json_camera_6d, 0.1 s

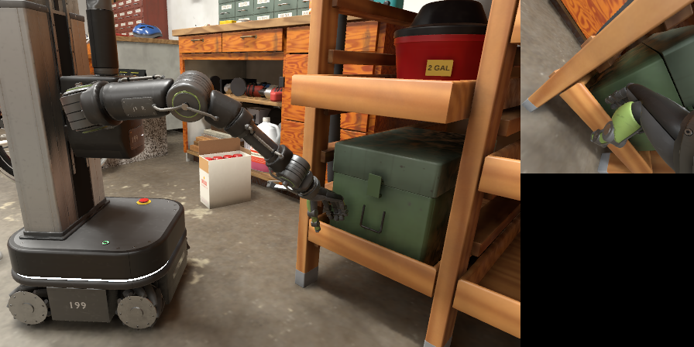R 186 135 985, 21 95 23, 71 -30 64, 61, tips 16 12 113, 25 89 113, 6 89 114, -11 90 111, -28 88 95. Camera 511, 2 -96 -30
{"arm": {"position": [0.186, 0.135, 0.985], "rotation": [-0.674, -0.028, 0.738, 0.709, -0.305, 0.636], "gripper": 0.061, "thumb": [0.016, 0.012, 0.113], "index": [0.025, 0.089, 0.113], "middle": [0.006, 0.089, 0.114], "ring": [-0.011, 0.090, 0.111], "little": [-0.028, 0.088, 0.095]}}

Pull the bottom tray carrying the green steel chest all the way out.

{"arm": {"position": [0.193, 0.142, 0.992], "rotation": [-0.674, -0.028, 0.738, 0.709, -0.305, 0.636], "gripper": 0.062, "thumb": [0.017, 0.012, 0.113], "index": [0.025, 0.089, 0.113], "middle": [0.007, 0.089, 0.114], "ring": [-0.011, 0.090, 0.111], "little": [-0.028, 0.088, 0.095]}}
